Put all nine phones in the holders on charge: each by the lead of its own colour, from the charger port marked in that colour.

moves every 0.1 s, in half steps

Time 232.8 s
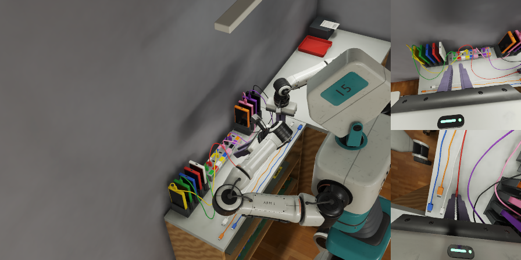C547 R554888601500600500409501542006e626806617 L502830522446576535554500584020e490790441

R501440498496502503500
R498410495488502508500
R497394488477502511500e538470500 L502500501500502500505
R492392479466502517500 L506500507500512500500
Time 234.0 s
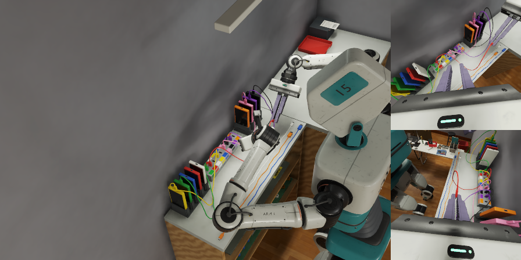C547 R542850577460564434413497549006e643808616 L512828533479577561595500533025e489798430

R469478439451504526500 L530494534500556500500
R468478441452504526500e501530498 L529496533500554500500
R468480441452504526500 L529496533502554501500
R469480444456504524500 L529494533502556501500
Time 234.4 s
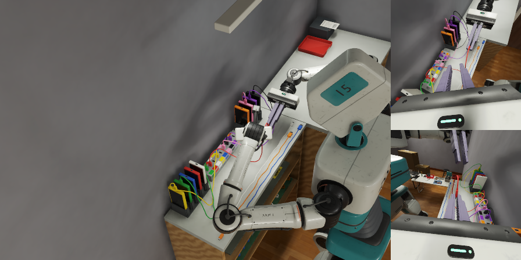C547 R535845564449527418415499552006e643815616 L518827541505577564600500492025e489802432

R473482450461504522500 L529494533500556500500
R479486464470502517500 L529494533500554500500
R489490477479502512500 L530500536500550500500
R494494489 L531516539502536501500
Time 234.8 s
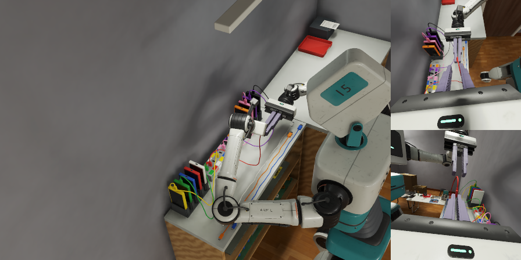C547 R530842557446503416416500554006e640824615 L524826547528577558590499457025e489806444

L529532542502520501500e504512544
R501500498 L525538536500508500500
L520536529
L514532522
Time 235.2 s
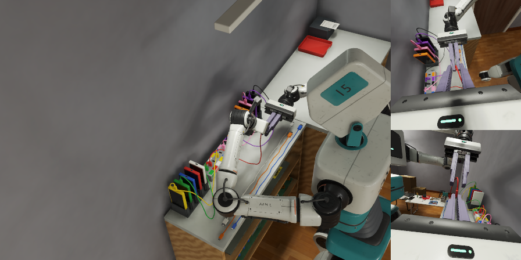C547 R530842556445500416416500555006e640824615 L530833556536577553584499445025e490808452

L511526518502500501500
L506516511
L503506504500500500475
L500500500
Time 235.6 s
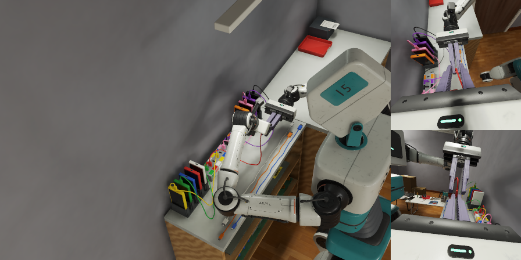C547 R530842555445500416416500555006e640824615 L532837559536576554584499445025e490810454

hold
hold
hold
hold
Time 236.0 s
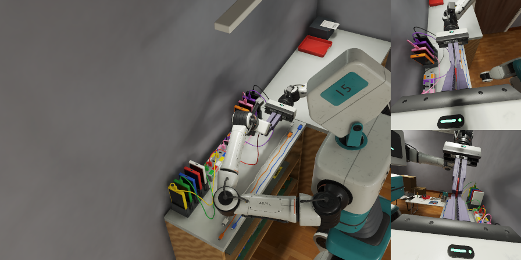C547 R530842556445500416416500555006e640824615 L532837559536576554584499445006e490810454

hold
hold
hold
R500500500500500500513
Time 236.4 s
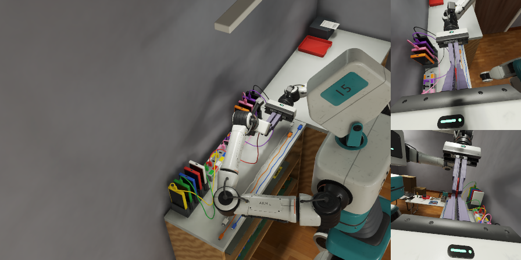C547 R530842555445500416416500555006e640824615 L532837558536576554584499445006e490810454

hold
hold
hold
hold
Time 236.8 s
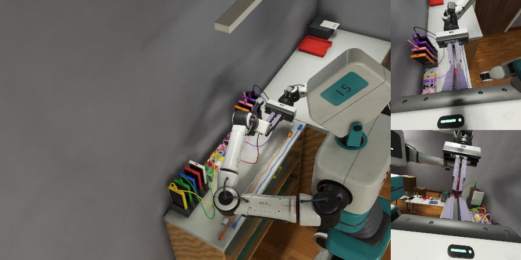C547 R530842555445500416416500555019e640824615 L532837558536576554584499445006e490810454

hold
R505500509
R514500522
R520500529 L500500500500494500500
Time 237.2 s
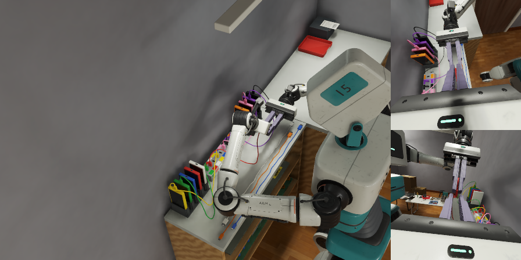C547 R531842558445500416416500555019e641824615 L532837558536576554584499445006e490810454

R519500526 L500500500500484500500
R511500518 L498500499500470500500
R505500509 L496500498500458500500
L496500498500450500500
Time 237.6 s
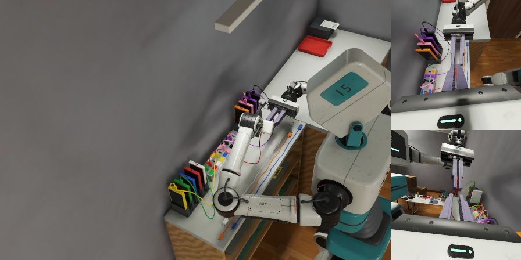C547 R534842562445500416416500555019e644823614 L531837558524577560593499464006e490808451

L496498500500446500500
L496500500500446500500
L497500501500446500500
L496500498500444500500
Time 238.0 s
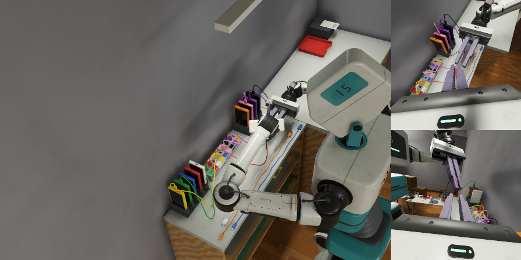C547 R534842562445500416416500555019e643823614 L530837558498576565600500503006e490802454

L496500498498444499500
L496500498498444499500
L496500500500444500500
L496500500500444500500
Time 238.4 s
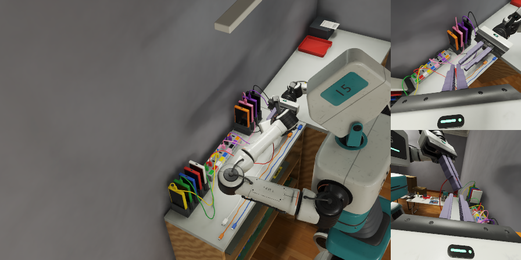C547 R534842562445500416416500555019e643823614 L530837558472576558590500543006e495796467

L496500498500446500500
L496502498500448500500e540476565
L498502499500450500500e543460555
L498500499500460500500e540450538
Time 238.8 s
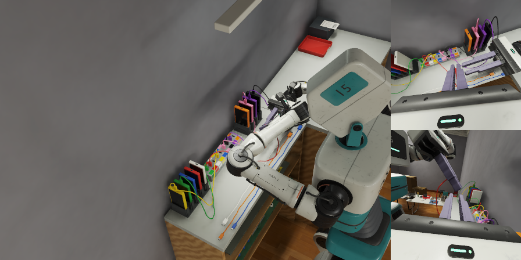C547 R534842562445500416416500555019e643823614 L529837558452576543566500575006e504789481

L498498499500472500500e532452521
L498500499501484498500
L500500500501492498500e507486503
hold
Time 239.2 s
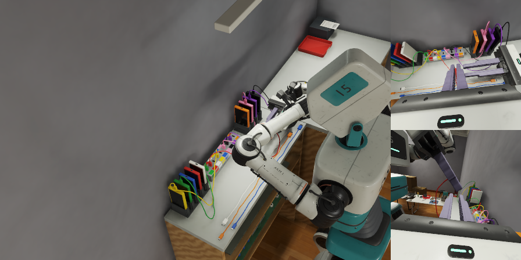C547 R534842562445500416416500555019e643823614 L528837558446577536555500584006e508782484

hold
hold
hold
R507496510505504494500 L483496479
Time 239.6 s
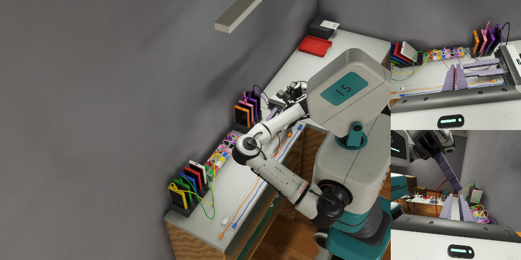C547 R534842562445501416416500555019e643823614 L528837558446577535555500584006e509782484

R514494522513508486500 L466492455
R522490532524514478500 L448488432
R530488540529518471500 L439486419
R534486546532520469500 L435484412
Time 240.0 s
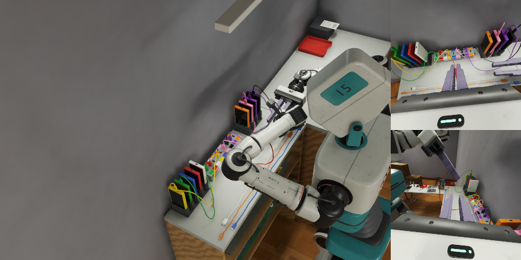C547 R540840570438526425424504564019e654814614 L516834542447576536555499584006e499782469

R534486546533520467500 L433484412
R533486548533520467500 L431484411
R534486549533520467500 L431486411
R534486551533522467500 L433486412e491512372
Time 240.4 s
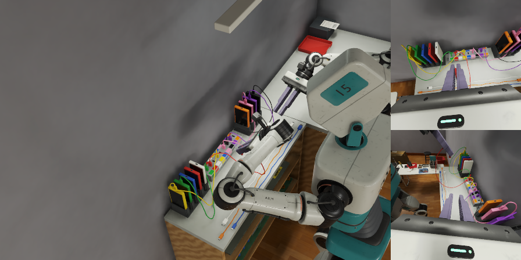C547 R546837579438554443434504575019e663807611 L503831525447576536555499584006e492785443

R532488550533522467500 L430486414e503514371
R531488547530520468500 L419486427
R527490541527518471500 L409490444
R519494531521514479500 L402498474
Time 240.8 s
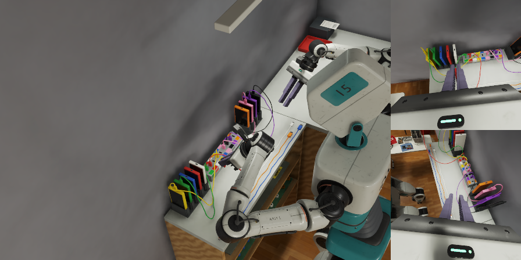C547 R553834590448579469448499585019e661804611 L483828509447577536555499584006e493790418

R513494519513508486500 L402502496
R507498510506504492500 L421504508
R501500503 L448502507
L475500506
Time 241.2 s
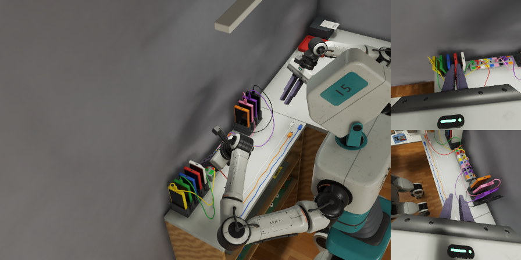C547 R555833591451583474450498587019e658803612 L468829510447577535555499584006e494794414

L492500503
hold
R500500500
hold
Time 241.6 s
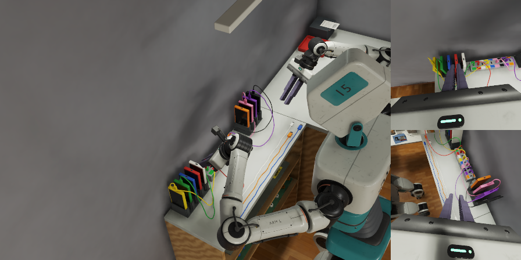C547 R555833591451583474450498587019e658803612 L468829510446577535554500584006e494794414

hold
hold
hold
hold
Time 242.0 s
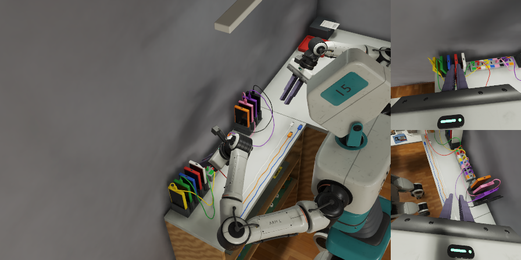C547 R555833591451583474450498587019e658803612 L468829510446577535555500584006e494794414

hold
L477504516
L454512532
L447526539e491502529
